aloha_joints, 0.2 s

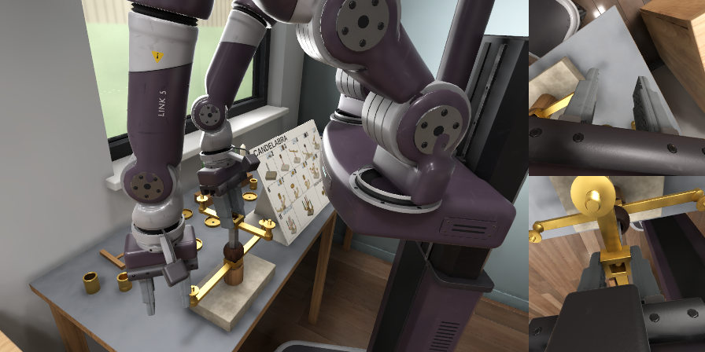R joints -38 35 27 91 21 36 44, 329 78 210, -23 9 -97, -40 -92 1, 32. L joints 15 46 3 120 0 10 -81, 390 280 182, 0 0 -100, 91 41 0, 42. Torso joints 816. Base. Camera 216 614 582, 8 -89 -44, -99 -12 5
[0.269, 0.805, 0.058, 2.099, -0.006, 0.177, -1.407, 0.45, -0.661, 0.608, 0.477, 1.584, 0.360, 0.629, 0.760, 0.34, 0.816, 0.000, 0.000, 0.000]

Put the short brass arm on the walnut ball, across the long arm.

[0.270, 0.806, 0.058, 2.097, -0.004, 0.178, -1.411, 0.45, -0.661, 0.618, 0.481, 1.578, 0.364, 0.623, 0.755, 0.00, 0.816, 0.000, 0.000, 0.001]
